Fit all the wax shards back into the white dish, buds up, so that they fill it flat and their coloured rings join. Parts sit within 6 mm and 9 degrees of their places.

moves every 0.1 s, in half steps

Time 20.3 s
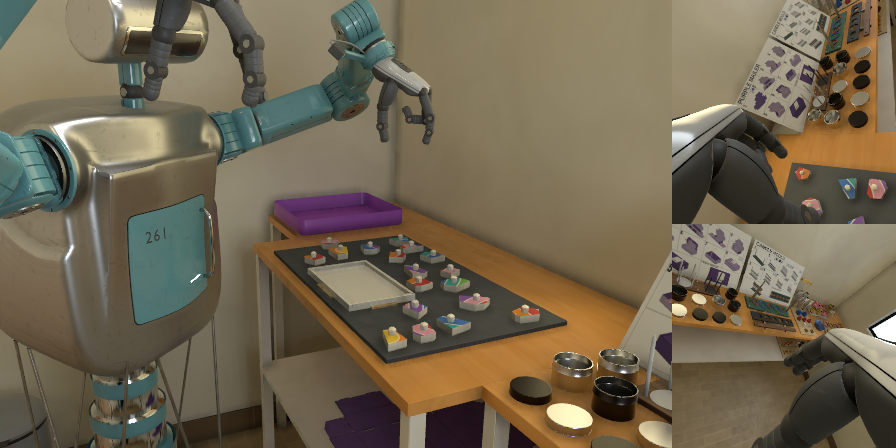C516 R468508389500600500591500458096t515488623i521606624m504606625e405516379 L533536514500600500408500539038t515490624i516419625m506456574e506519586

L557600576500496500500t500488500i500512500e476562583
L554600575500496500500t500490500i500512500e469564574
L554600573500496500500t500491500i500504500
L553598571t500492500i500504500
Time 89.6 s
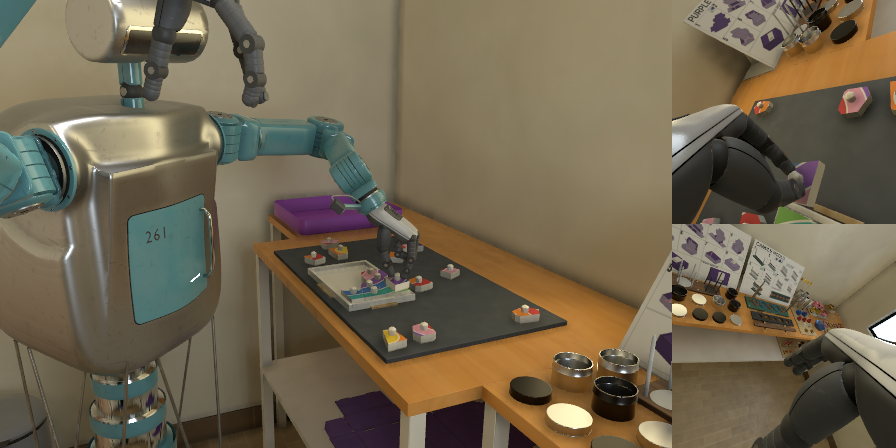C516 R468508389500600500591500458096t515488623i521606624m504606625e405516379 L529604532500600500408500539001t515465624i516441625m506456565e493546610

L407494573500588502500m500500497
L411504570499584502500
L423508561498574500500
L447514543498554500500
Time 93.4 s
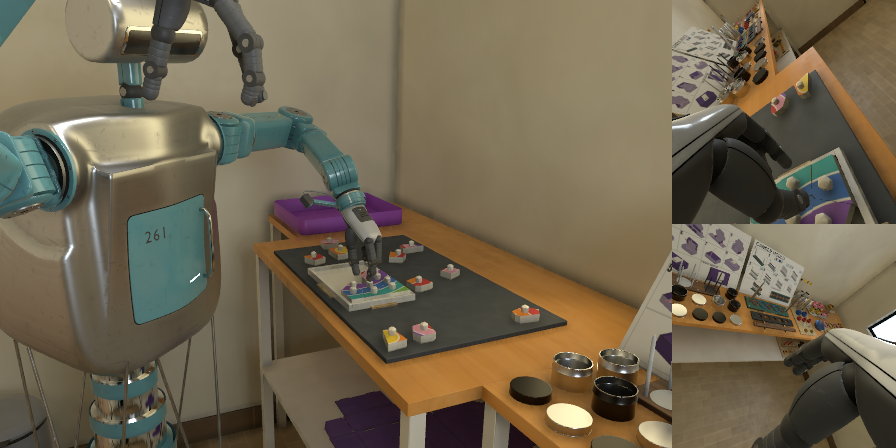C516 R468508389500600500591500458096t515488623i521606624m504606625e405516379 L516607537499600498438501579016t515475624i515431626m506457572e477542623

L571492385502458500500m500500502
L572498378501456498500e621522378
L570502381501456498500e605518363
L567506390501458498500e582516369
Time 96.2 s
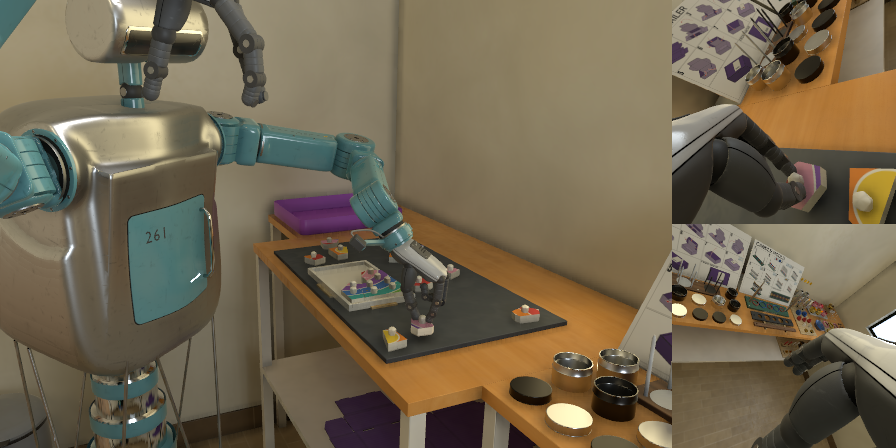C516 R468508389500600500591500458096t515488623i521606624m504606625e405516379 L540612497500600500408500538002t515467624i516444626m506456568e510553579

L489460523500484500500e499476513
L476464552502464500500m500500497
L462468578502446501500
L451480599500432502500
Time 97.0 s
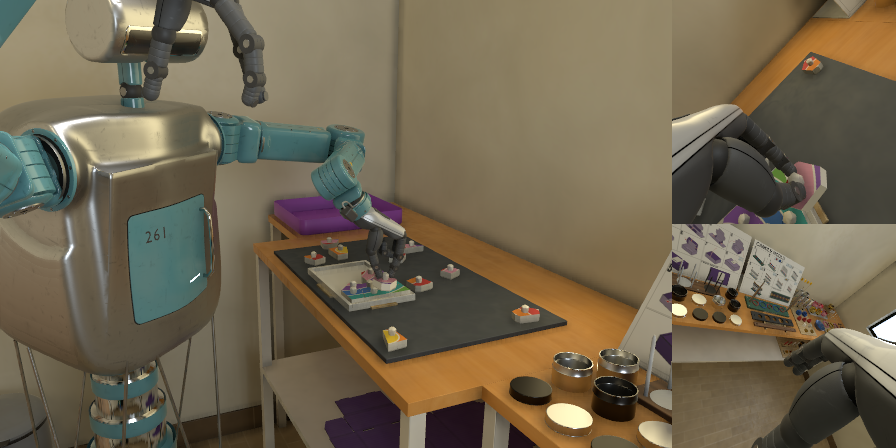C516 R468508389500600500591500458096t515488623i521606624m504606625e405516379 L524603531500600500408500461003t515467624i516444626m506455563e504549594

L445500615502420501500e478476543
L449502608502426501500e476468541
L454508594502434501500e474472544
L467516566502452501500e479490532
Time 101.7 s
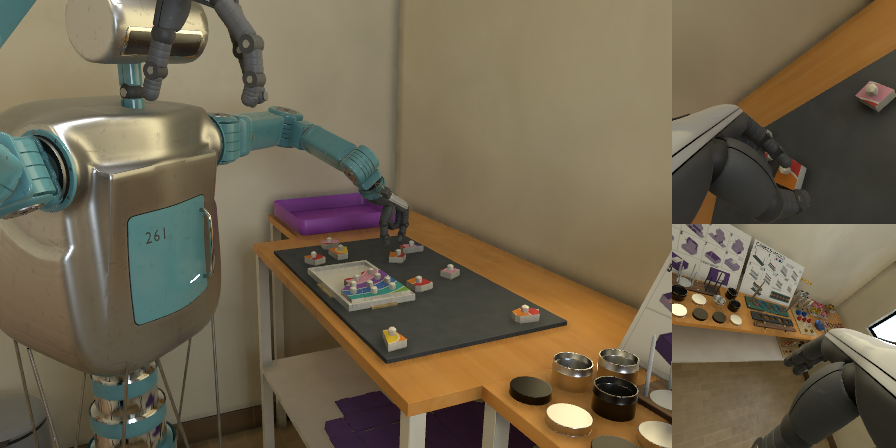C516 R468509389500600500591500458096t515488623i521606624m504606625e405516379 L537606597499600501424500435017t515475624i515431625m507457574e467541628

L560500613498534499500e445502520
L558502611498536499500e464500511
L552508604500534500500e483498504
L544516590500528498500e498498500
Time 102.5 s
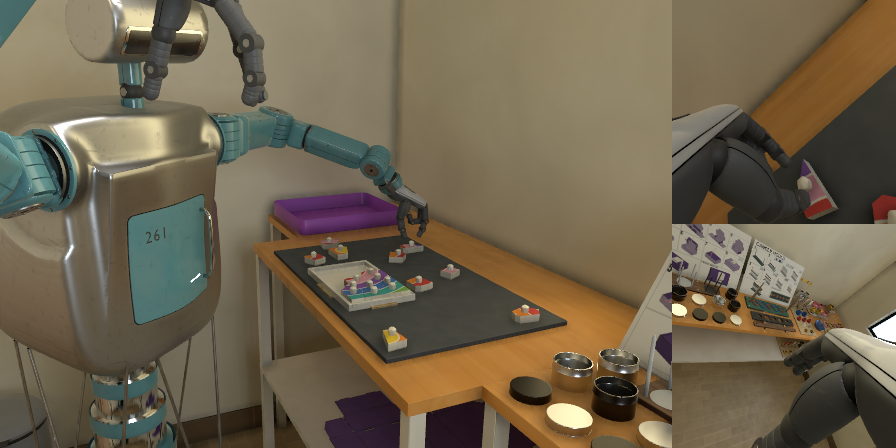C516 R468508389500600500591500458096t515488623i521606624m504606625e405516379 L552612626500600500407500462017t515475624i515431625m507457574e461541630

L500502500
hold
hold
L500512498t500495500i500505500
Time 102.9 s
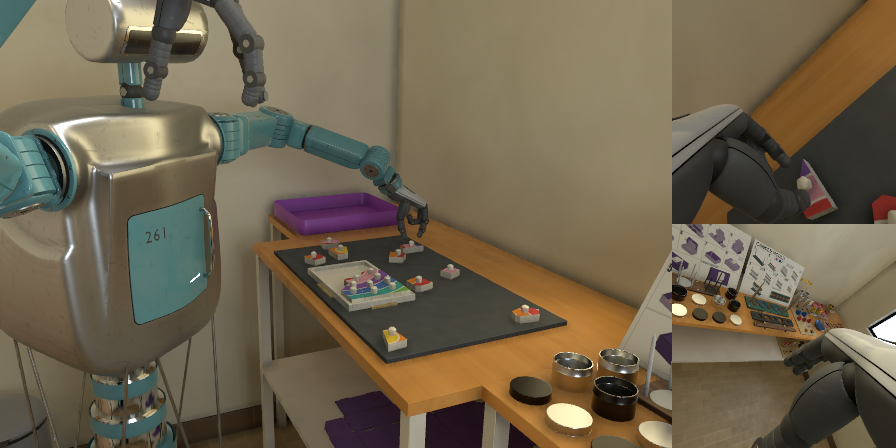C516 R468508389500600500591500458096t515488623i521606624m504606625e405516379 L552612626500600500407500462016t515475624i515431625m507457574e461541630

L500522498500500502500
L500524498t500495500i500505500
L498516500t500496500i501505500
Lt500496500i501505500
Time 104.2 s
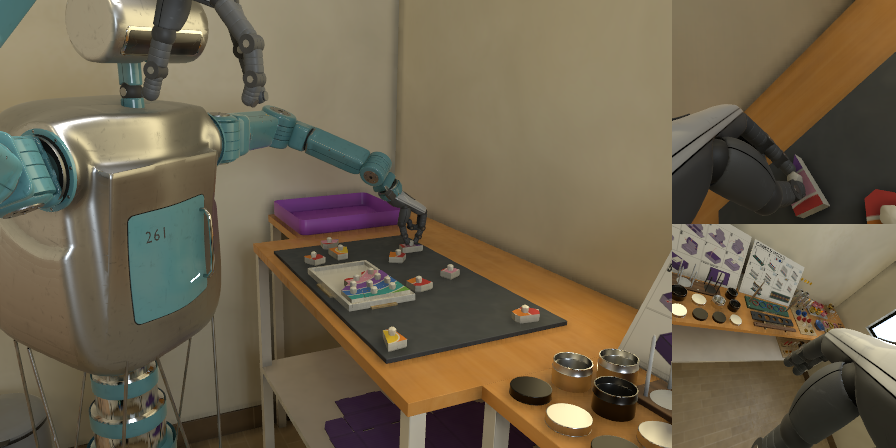C516 R468508389500600500591500458096t515488623i521606624m504606625e405516379 L552616626499600500407499462002t515466624i516442625m507456570e462542630

L500476500m500500497
L500466498
L494460491500506500500m500500497
L486460479500514500500
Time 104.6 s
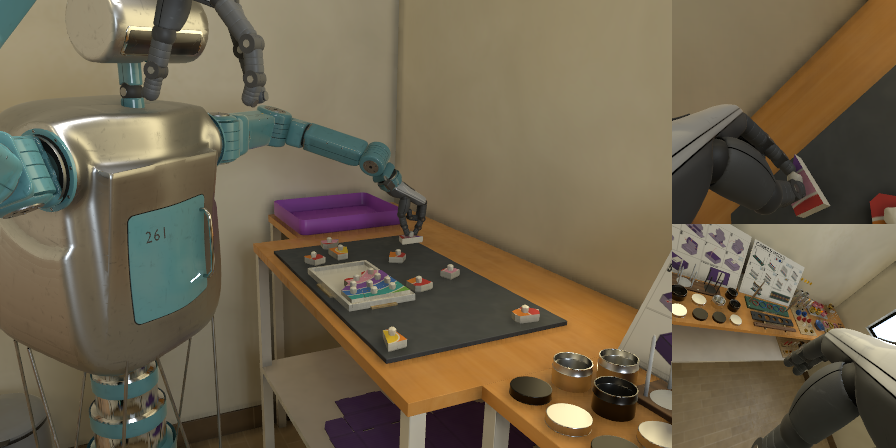C516 R468508389500600500591500458096t515488623i521606624m504606625e405516379 L551609625499600500406499465002t515466624i516442625m507456567e460541631

L470464456500528500500m500500497
L455470431500542500500e453502510
L443482414500554500500m500499498e449500511
L436494403498560500500e454500508
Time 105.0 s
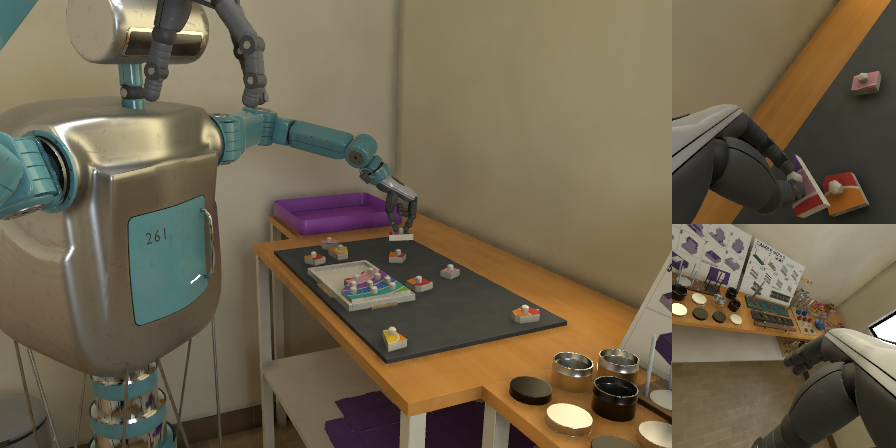C516 R469508389500600500591500458096t515488623i521606624m504606625e405516379 L541603610500600501400500496002t515466624i516442625m507456564e451541633

L432498398498562500500e460494506
L432504396499564502500e472498503
L436500395498564500500e482496501
L432500398498564500500e490494501
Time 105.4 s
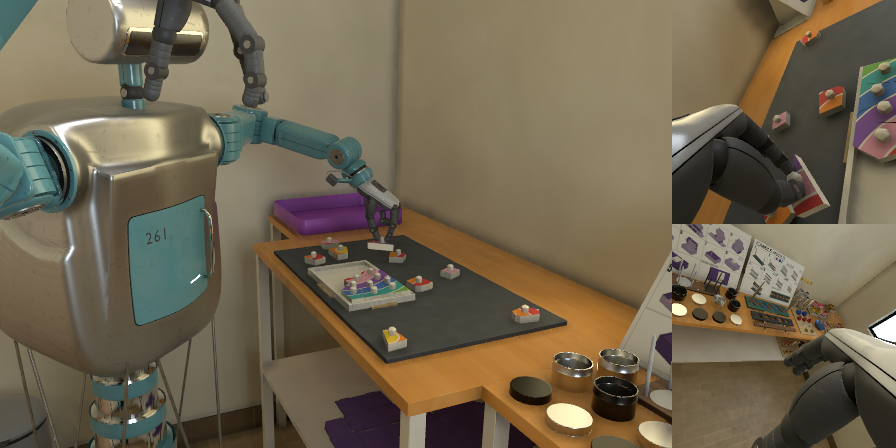C516 R469509389500600500591500458096t515488623i521606624m504606625e405516379 L527603589500600501408500540002t515466624i516442625m507455564e444540633

L430500396498564500500e500494500
L432500396498564500500e512496499
L434502395499564502500e526502497
L434502397499564502500e534504497
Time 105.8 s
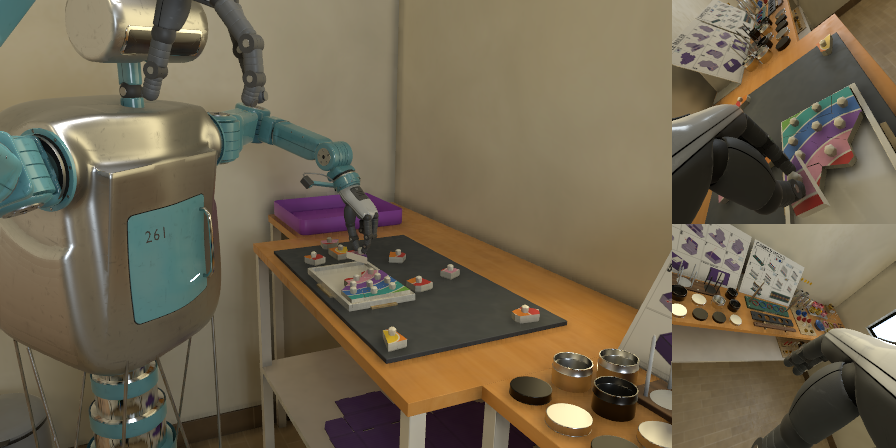C516 R468508389500600500591500458096t515488623i521606624m504606625e405516379 L513603567500600501436499577002t515466624i516442625m507455564e446539633

L439504406498560500500
L446510419498550500500
L462516442499536502500
L477522467500522502500
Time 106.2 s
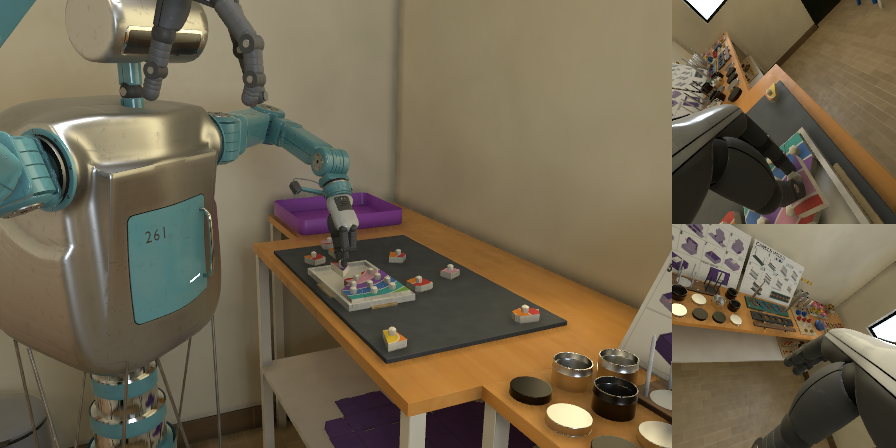C516 R468508389500600500591500458096t515488623i521606624m504606625e405516379 L503606552500600500464500593002t515466624i516442625m507455564e455540632

L490524486
L497524495
L500516500
hold
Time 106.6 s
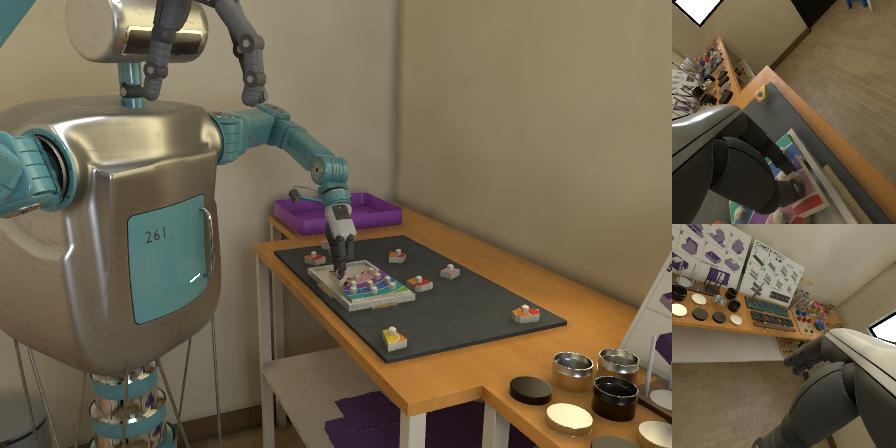C516 R468508389500600500591500458096t515488623i521606624m504606625e405516379 L503610551499600501466499594002t515466624i516442625m507455564e459540631

hold
L500500500
hold
L500502500500502498500
L500504500
L500508500500500498500
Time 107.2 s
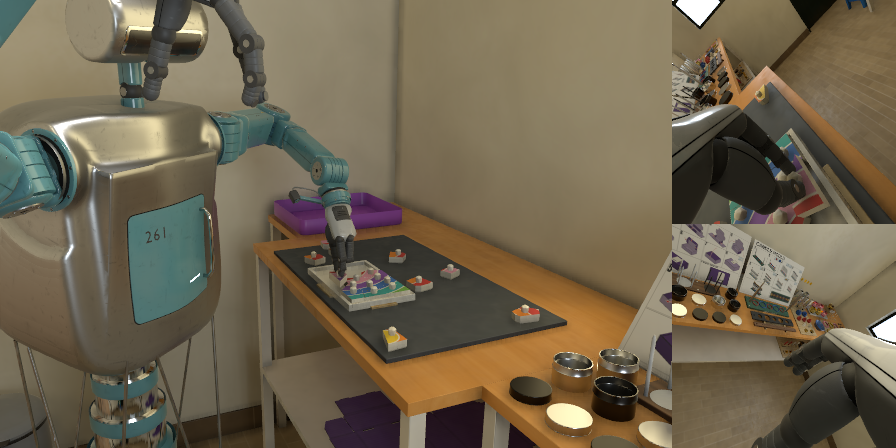C516 R468508389500600500591500458096t515488623i521606624m504606625e405516379 L503610551500600500466500594002t515466624i516442625m507455564e458540631

L500508498500500498500
L500508500
L500508500
L502510500
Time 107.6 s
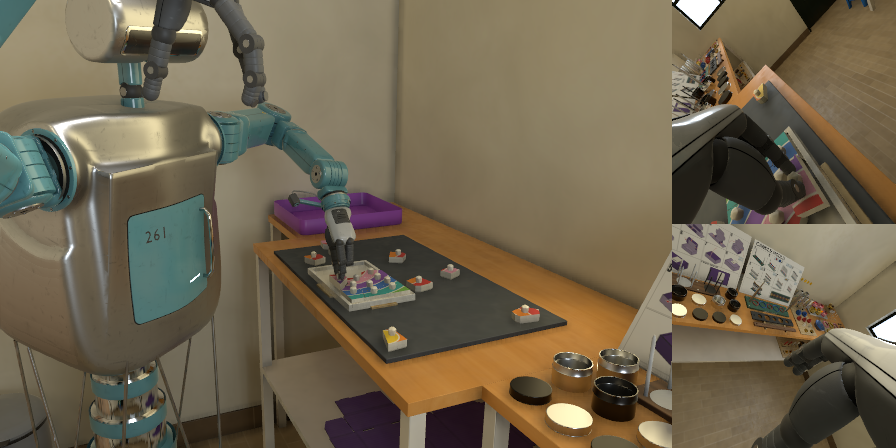C516 R468508389500600500591500458096t515488623i521606624m504606625e405516379 L503612551501600500466500594002t515466624i516442625m507455564e459540631

L502512500
L501512498
L501510498
L500510498
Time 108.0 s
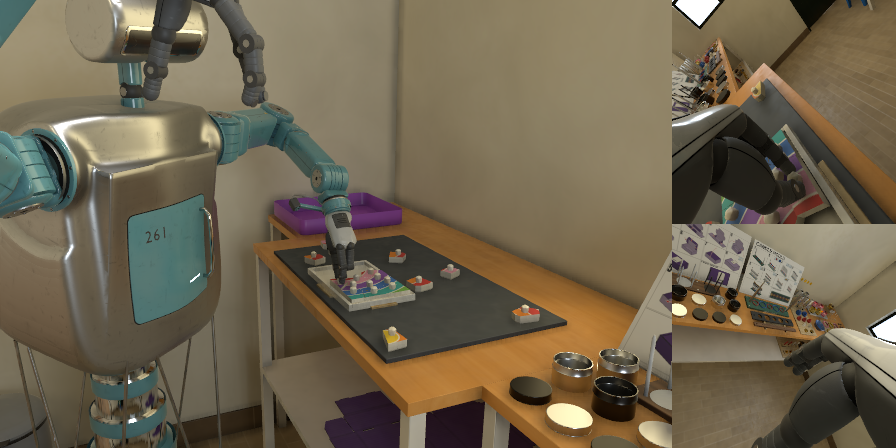C516 R468508389500600500591500458096t515488623i521606624m504606625e405516379 L503614551501600500466500594002t515466624i516442625m507455564e461540630

hold
L500502500
hold
hold
L500500500500498500500t501493498i501507498m500500499
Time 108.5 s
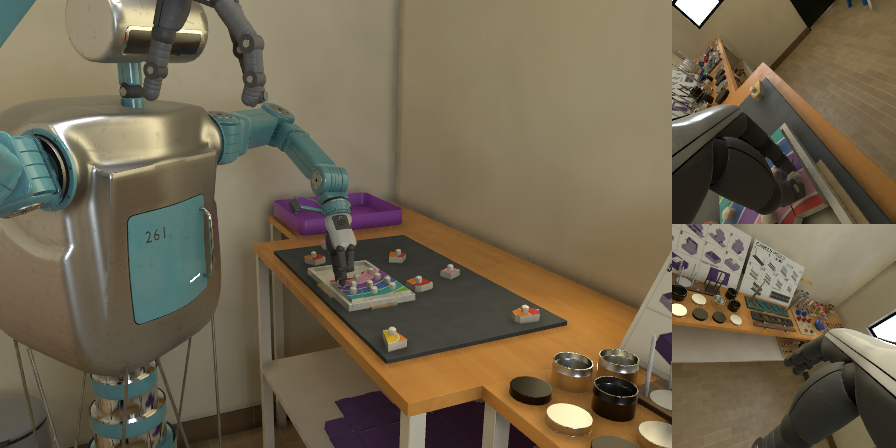C516 R468508389500600500591500458096t515488623i521606624m504606625e405516379 L503615551501600500466500594002t515466624i516442625m507455564e461540630

Lt500497499i500503499
Lt500501500i500499500m500500501
Lt500501500i500499500m500500501
L500498500t500502500i500498500
L500496500t500502500i500498500
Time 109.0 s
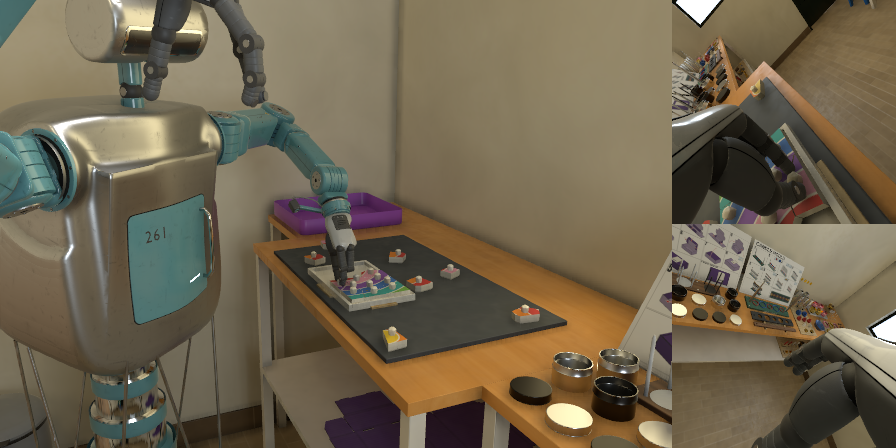C516 R468508389500600500591500458096t515488623i521606624m504606625e405516379 L503615551501600500466500594004t515467624i516440626m507455564e461540630

L500492500t500504500i499495500
L500486502500498500500t500507500i499492500m500501505
L503478512500496500500m499500504
L506470530500490500500m499499504e457502511
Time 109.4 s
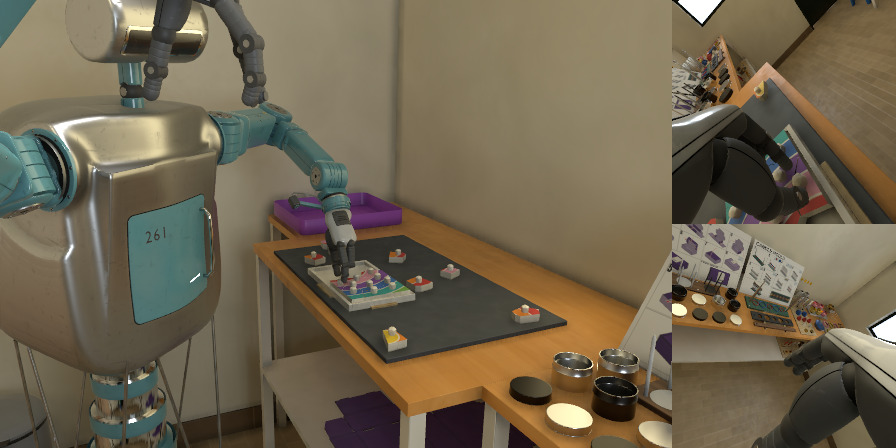C516 R468508389500600500591500458096t515488623i521606624m504606625e405516379 L503612551501600500464500593014t515474624i515433626m507456568e459540631

L506466563500476500500m500499504e422496516
L504468594500462500500m500500502e392488515
L495480617500452500500m500500502e374482508
L483492628500446502500m500500502e367482497
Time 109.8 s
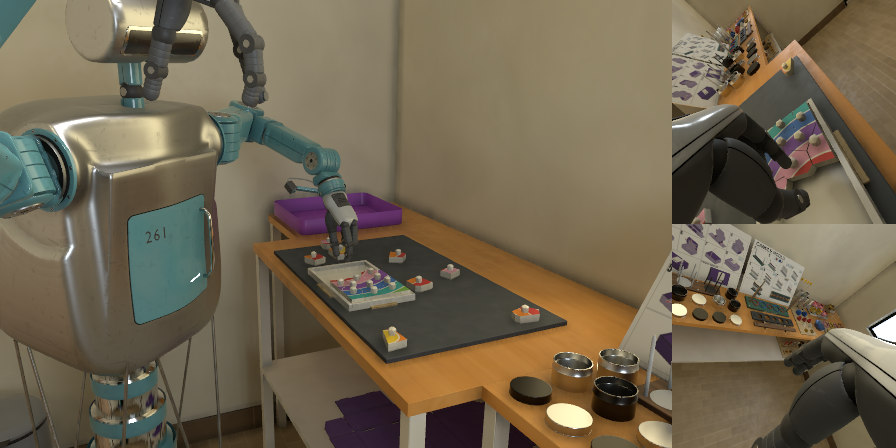C516 R468508389500600500591500458096t515488623i521606624m504606625e405516379 L504606569501600500443501582017t515475624i515431626m506455571e438538634

L465500629500444502500e364480484
L451502622500444500500m500500502e364482469
L441508606500448500500e383466462
L438514588500454502500m500501501e420440461
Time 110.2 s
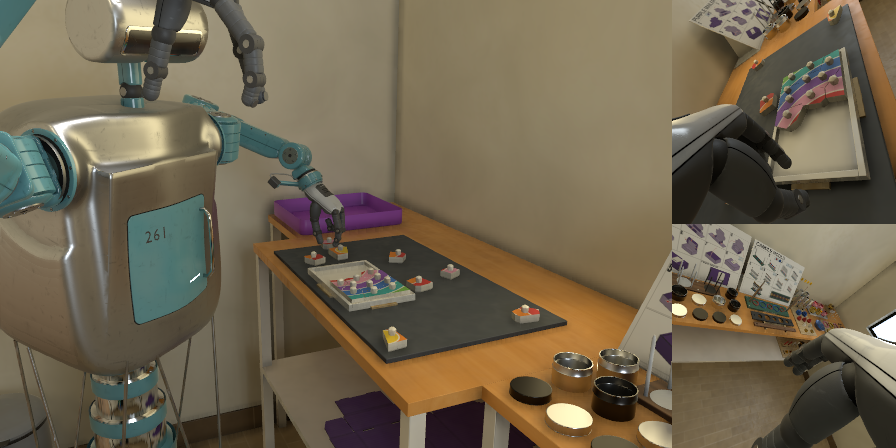C516 R468508389500600500591500458096t515488623i521606624m504606625e405516379 L494606594501600500415501553017t515475624i515431626m506455573e411533628

L452524562502468501500m500501501e464438474
L470530537502482500500e489462488
L486522516500492500500e501486498
hold
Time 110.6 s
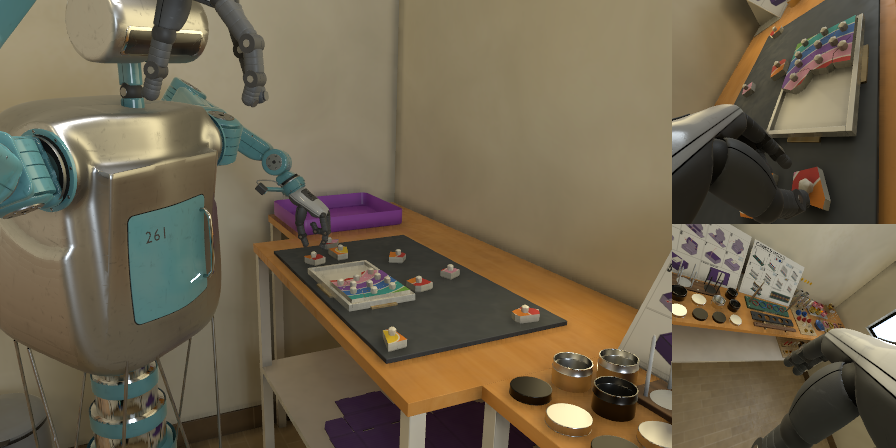C516 R468508389500600500591500458096t515488623i521606624m504606625e405516379 L487611603500600500408500539016t515475624i515431626m507456574e406525624

hold
L502500500
hold
L500508500t500495500i500506500e509496504
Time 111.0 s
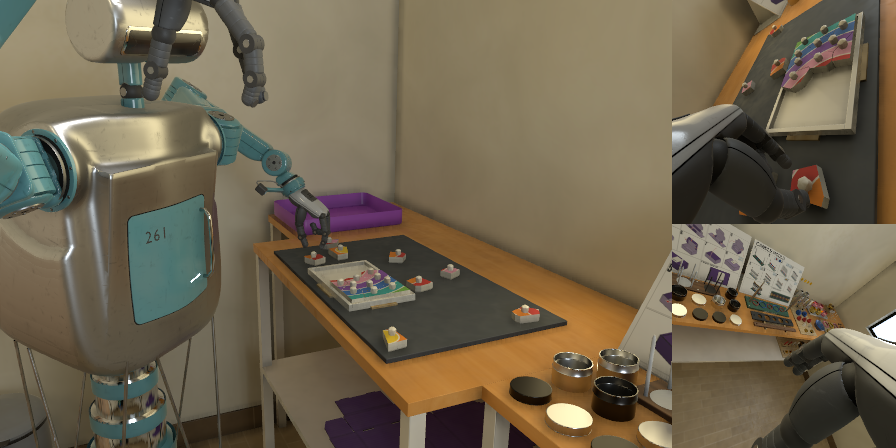C516 R468508389500600500591500458096t515488623i521606624m504606625e405516379 L487611604500600500408500538016t515475624i515431626m507456574e406524625

L502520500e525488510
L502526500t500495500i500507500e534486512
L502522501t500496500i501507500e529488509
L500514500t500496500i501507500e520492505
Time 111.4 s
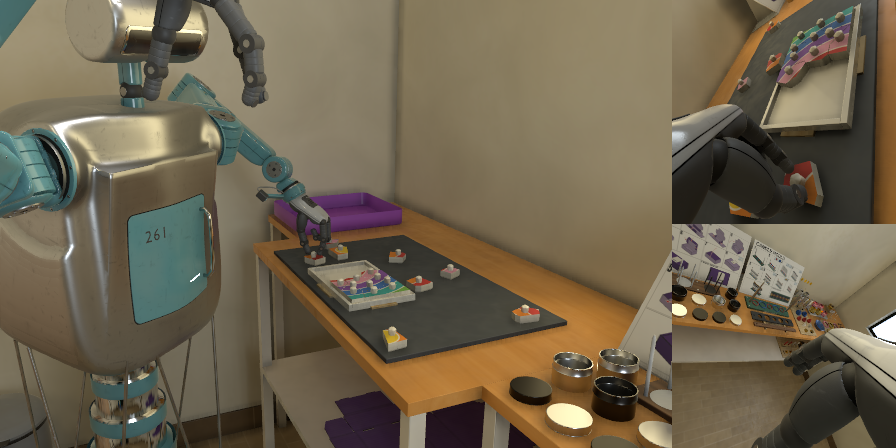C516 R468508389500600500591500458096t515488623i521606624m504606625e405516379 L487616604500600500408500539007t515469624i515439626m507456574e412522627

Lt500496500i501507500e509496502
Lt500498500
Lt501497499i501505498
Lt501492497i501509496m500500497
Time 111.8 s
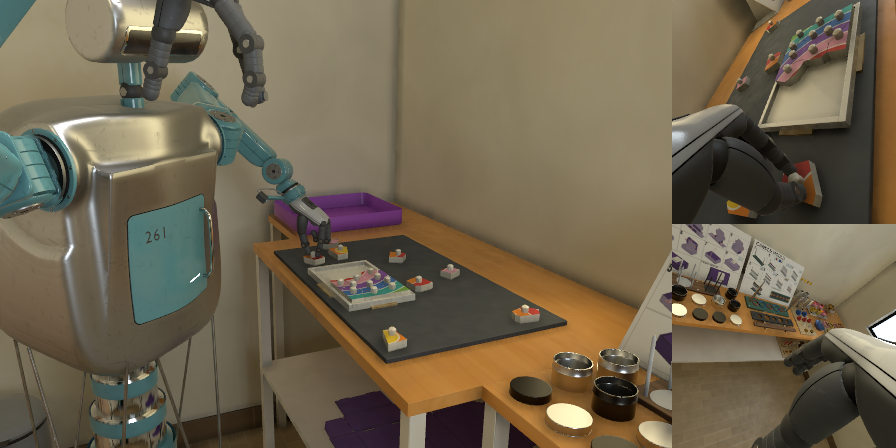C516 R468508389500600500591500458096t515488623i521606624m504606625e405516379 L487616603500600500408500538003t515468625i516443626m507456574e413522627

hold
Lt501490497m500500497
Lt501491498m500500497
L500496500m500500497
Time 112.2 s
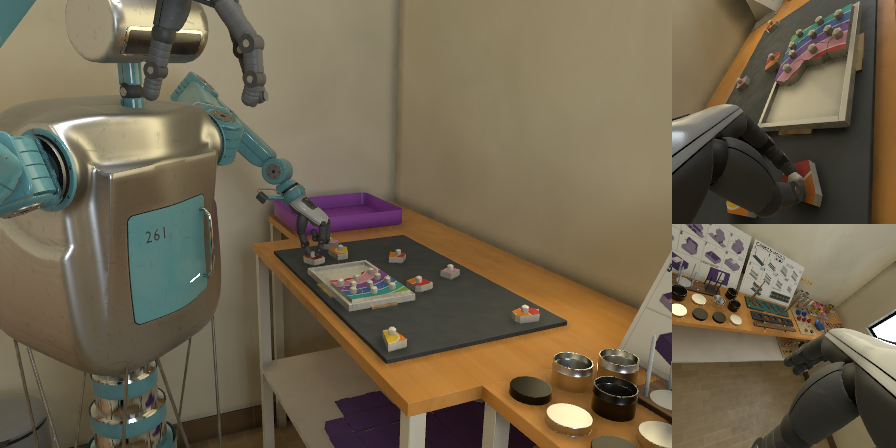C516 R468508389500600500591500458096t515488623i521606624m504606625e405516379 L487617603500600500408500538002t515467624i516444625m507456570e413522627

L500490500i502509497m500500497e503484497
L500482500e505476495
L500472500m500500497e494478491
L505464497500502500500
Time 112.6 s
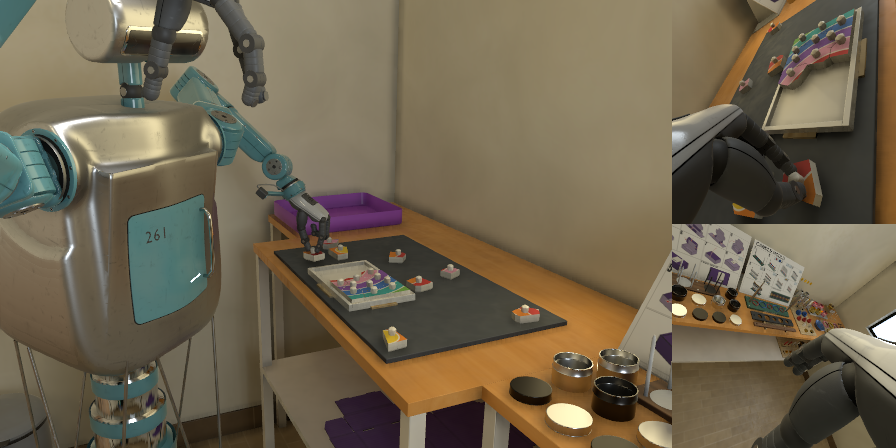C516 R468508389500600500591500458096t515488623i521606624m504606625e405516379 L487613603500600500408500538002t515467624i517443626m507456567e413518626

L516460490500508500500m500500497
L536462470500518500500
L558466446500528500500
L573476421500538500500m500499498
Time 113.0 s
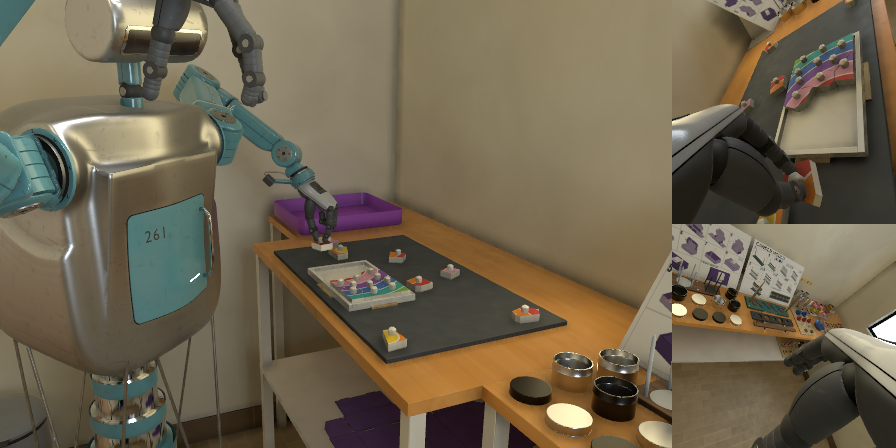C516 R468508389500600500591500458096t515488623i521606624m504606625e405516379 L494605597500600501413500549002t515467624i517443626m507456564e417517627

L574490401500546500500
L562500389500548500500
L544506390500546500500e609544515
L526512409500536500500
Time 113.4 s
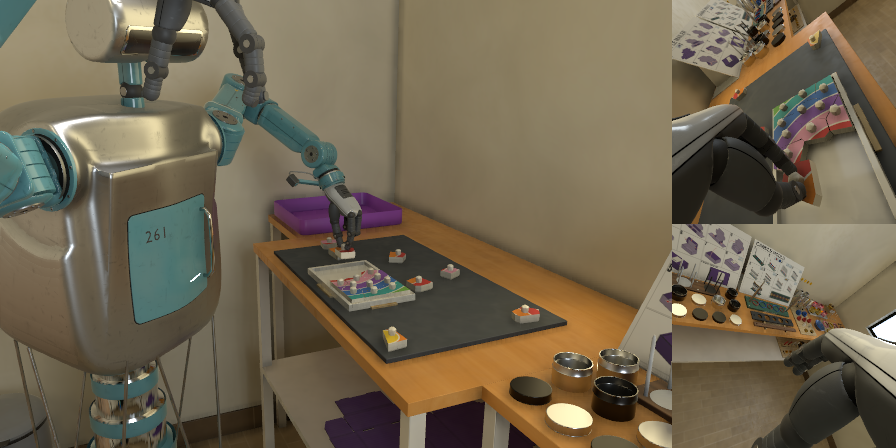C516 R469508389500600500591500458096t515488623i521606624m504606625e405516379 L507604576499600501434499575003t515467624i517443626m507455562e441524632

L513518439498522499500
L505524470498510499500
L501526489
L500520498500502500500
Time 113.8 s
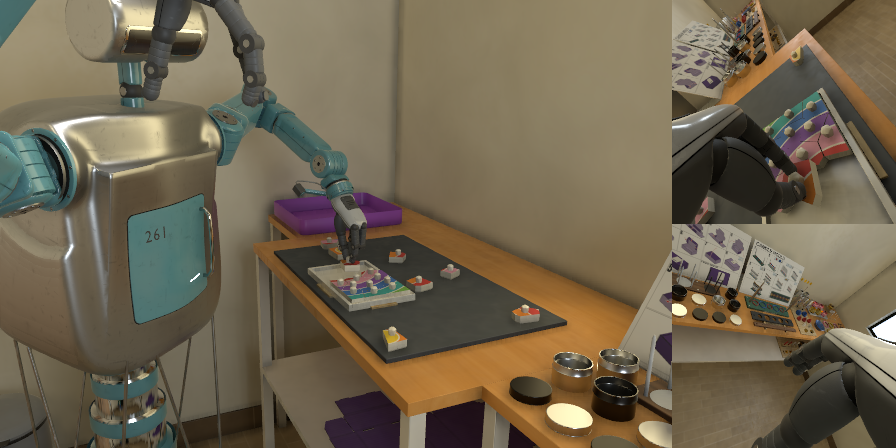C516 R468508389500600500591500458096t515488623i521606624m504606625e405516379 L509608567500600500442500582003t515467624i517443626m507455562e450528632

hold
L498502500500500500500
hold
L500500500
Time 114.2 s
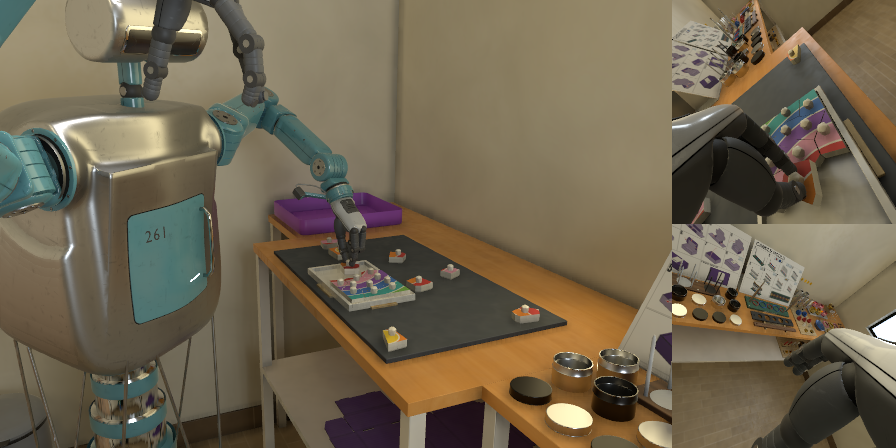C516 R468508389500600500591500458096t515488623i521606624m504606625e405516379 L509610567500600500443500582003t515467624i517443626m507455562e451528632

hold
L502504500502496500500
L504506499504492499500
L504508499
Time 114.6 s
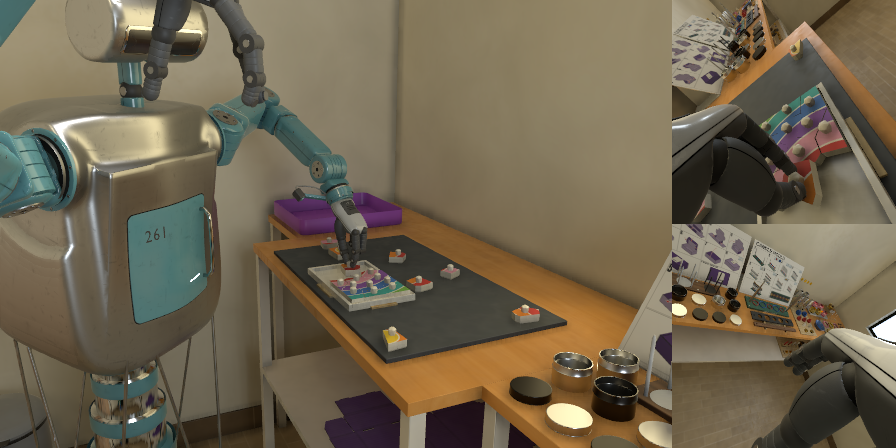C516 R468508389500600500591500458096t515488623i521606624m504606625e405516379 L509611567500600502440499580003t515467624i517443626m507455562e452528632

L502510500
L500510500
L500510500
L500510500
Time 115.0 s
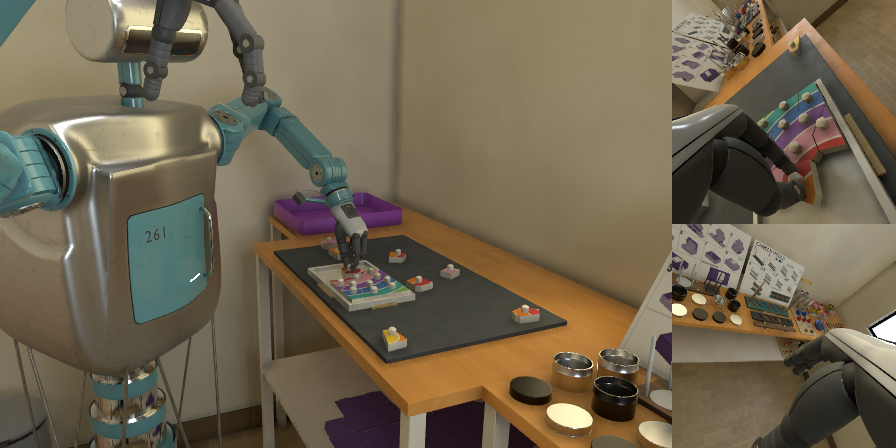C516 R468508389500600500591500458096t515488623i521606624m504606625e405516379 L509613567500600502440499580003t515467624i517443626m507455562e453529632

L501510498t502491498i500508498
L501510498
L502510500
hold
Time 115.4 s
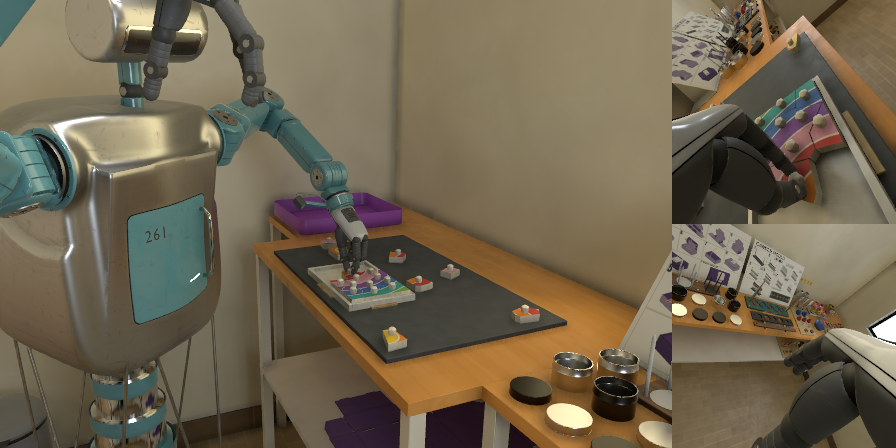C516 R468508389500600500591500458096t515488623i521606624m504606625e405516379 L510615567500600502440499580003t516467625i516443626m507455562e454530631

hold
hold
L500500500500498500500t501496499i501504499
Lt500499500i500501500
L500500500500498500500t500501500i500499500
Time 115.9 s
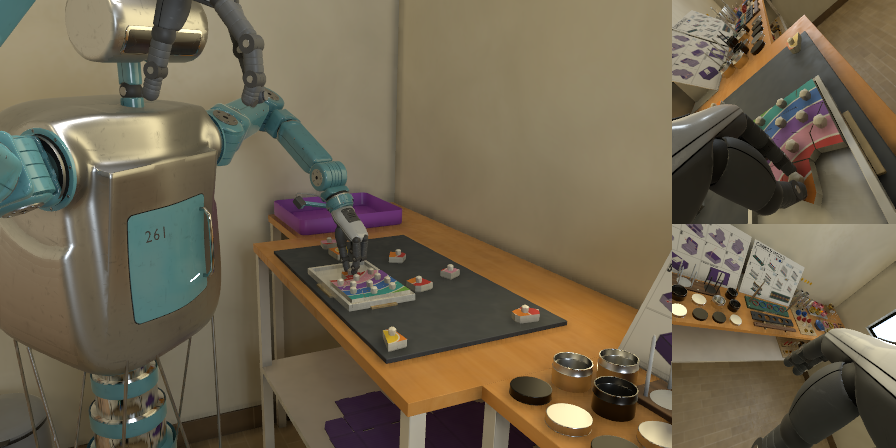C516 R468508389500600500591500458096t515488623i521606624m504606625e405516379 L510615567500600502439499579004t516468625i516443626m507455562e454530631

Lt500502500i500499500
Lt500502500i499498500
L500498500t500503500i499497500
L500492500t500507500i499490499m500501504
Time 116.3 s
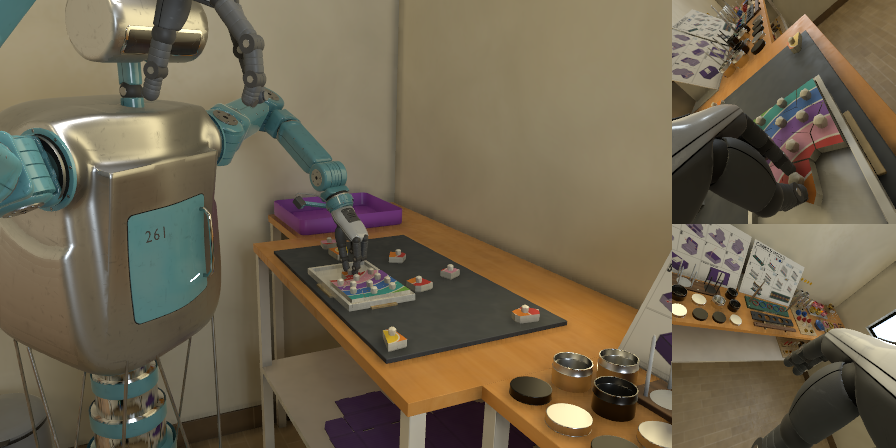C516 R468508389500600500591500458096t515488623i521606624m504606625e405516379 L510615567500600502439499579007t515470625i515441626m507455562e454530631

L502486501t500507500i500490499
L506476509500496500500t500503499m500501507
L515470519500488500500i500497500
L534466543498472500500m499500506
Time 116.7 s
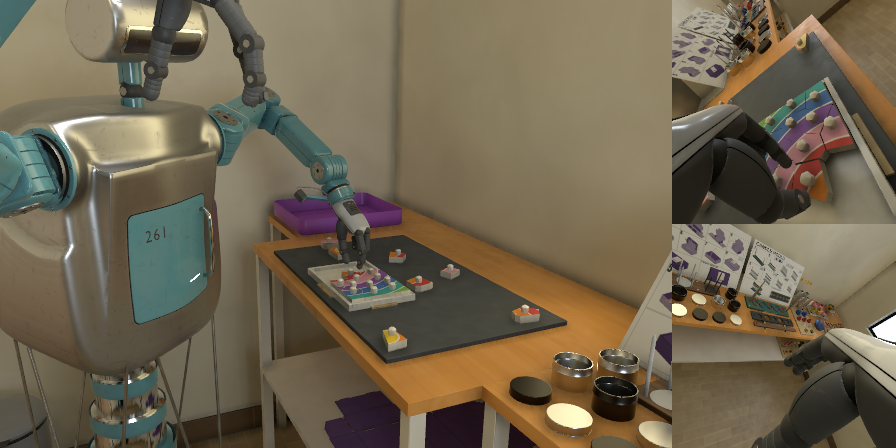C516 R468508389500600500591500458096t515488623i521606624m504606625e405516379 L511610569500600502436499577016t515475624i515431625m507457569e451528632

L550468566498456500500m500500502
L565480584500444498500m500500502e478500504
L571494593500436498500m500500502e490512502
L574500596500434498500e504516501
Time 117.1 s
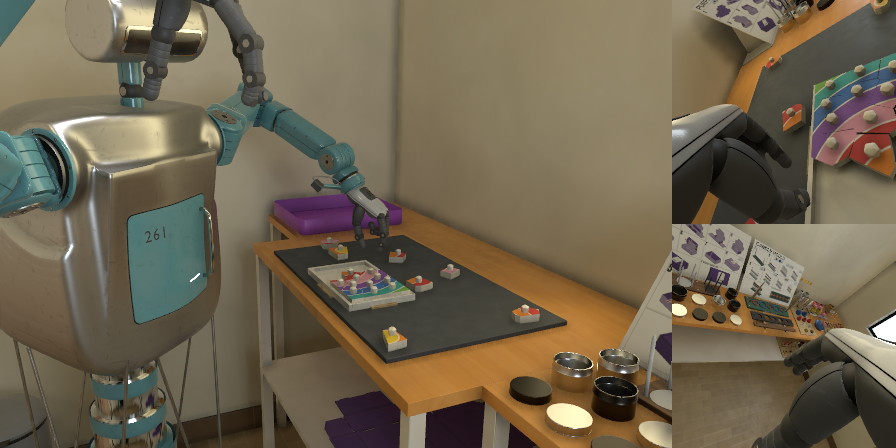C516 R468508389500600500591500458096t515488623i521606624m504606625e405516379 L523606585500600501412500548016t516475624i515431626m507457572e447528632

L574502596500434500500m500500502e515518500
L569506590500440500500
L561514577500446498500
L543526555500462498500
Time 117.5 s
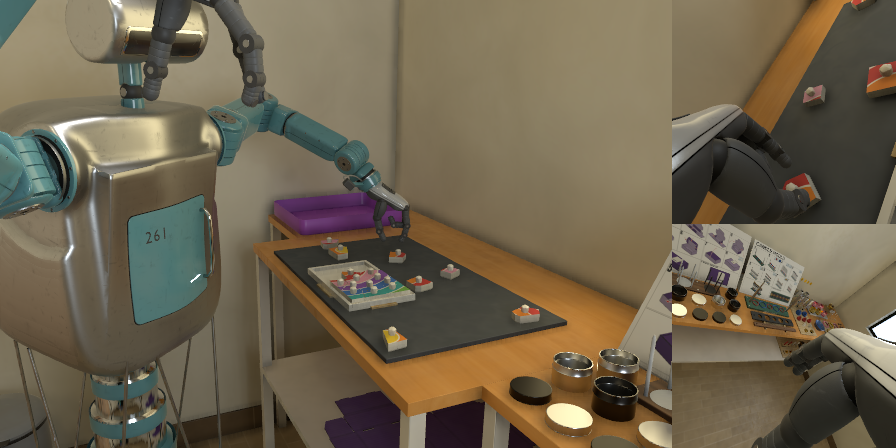C516 R468508389500600500591500458096t515488623i521606624m504606625e405516379 L538607603500600500400500506016t515475624i515431626m507457574e452531632

L525532533502478500500
L510522514502490500500
L503510503
hold
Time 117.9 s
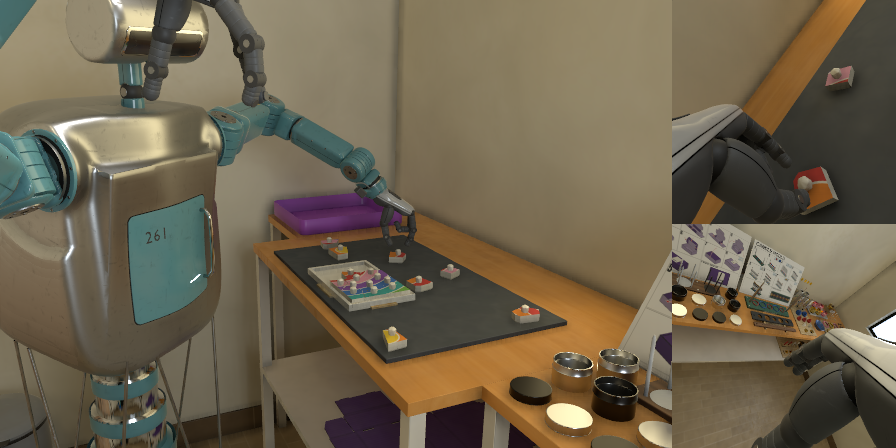C516 R468508389500600500591500458096t515488623i521606624m504606625e405516379 L541612608500600500400500495016t515475624i515431626m507457574e455533631

hold
hold
L500512498t500497501i500506500
L500524498500502502500
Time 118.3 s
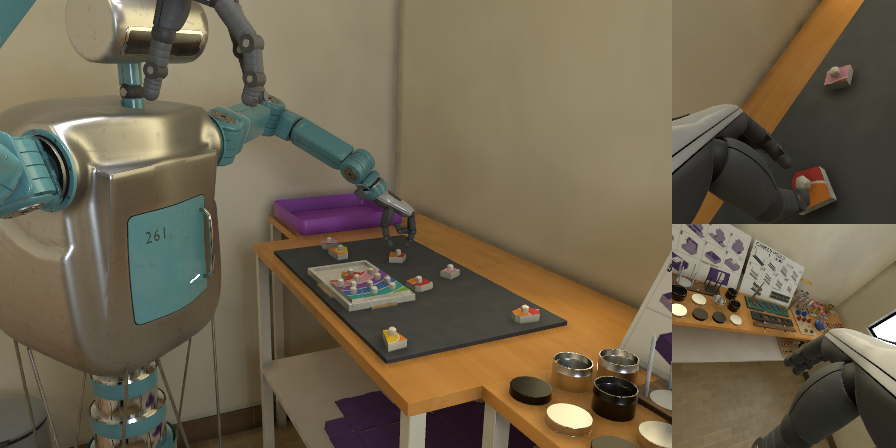C516 R468508389500600500591500458096t515488623i521606624m504606625e405516379 L541613607500600500400500496014t516474624i515433626m507457574e455533631

L500526500t500496501i500506500
L500516500t499495500i500506500
L500508500t499494500i500506500
Lt500494500i501506500
